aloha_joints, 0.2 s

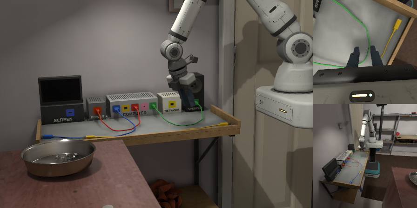R joints 14 33 120 -18 45 152, 424 -155 87, -33 -12 -93, -46 89 5, 26. Torso joints 544. Base. Camera 921 1328 442, -23 -95 -22, -97 25 -3
[0.251, 0.579, 2.093, -0.306, 0.793, 2.654, 0.24, 0.544, 0.000, 0.000, 0.000]

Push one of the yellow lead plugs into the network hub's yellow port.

[0.256, 0.504, 2.262, -0.184, 0.719, 2.803, 0.24, 0.544, 0.000, 0.000, 0.000]
